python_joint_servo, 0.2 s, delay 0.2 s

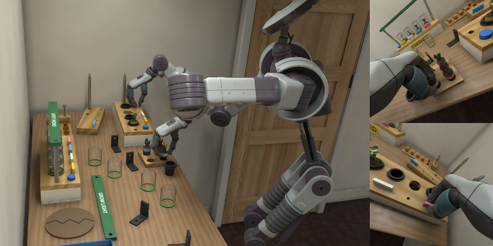R joints 53 23 -3 101 33 -93 -8, 778 -294 961, 0 0 -100, 94 33 0, 6, tips 21 44 153, 35 68 155, 9 71 154. L joints 121 41 -123 135 45 -90 131, 544 137 919, 0 0 -100, -87 -49 0, 28, tips 22 -35 153, 34 -82 155, 9 -84 154. Torso joints 484. Base. Camera 327 1684 1732, 8 -92 -39, -99 -13 9
right.servo_j([0.930, 0.393, -0.058, 1.761, 0.583, -1.617, -0.135])
right.gripper.move(0.006)
right.move_thumb(0.021, 0.044, 0.153)
right.move_index(0.035, 0.068, 0.155)
right.move_middle(0.009, 0.071, 0.154)
left.servo_j([2.116, 0.713, -2.147, 2.360, 0.790, -1.563, 2.289])
left.gripper.move(0.028)
left.move_thumb(0.022, -0.035, 0.153)
left.move_index(0.034, -0.082, 0.155)
left.move_middle(0.009, -0.084, 0.154)
torso.move(0.484)
base.move(0.000, 0.000, 0.000)

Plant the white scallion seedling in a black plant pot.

right.servo_j([0.933, 0.394, -0.058, 1.763, 0.583, -1.621, -0.133])
right.gripper.move(0.009)
right.move_thumb(0.021, 0.042, 0.153)
right.move_index(0.035, 0.070, 0.155)
right.move_middle(0.009, 0.073, 0.154)
left.servo_j([2.118, 0.713, -2.146, 2.361, 0.792, -1.564, 2.288])
left.gripper.move(0.026)
left.move_thumb(0.022, -0.036, 0.153)
left.move_index(0.034, -0.081, 0.154)
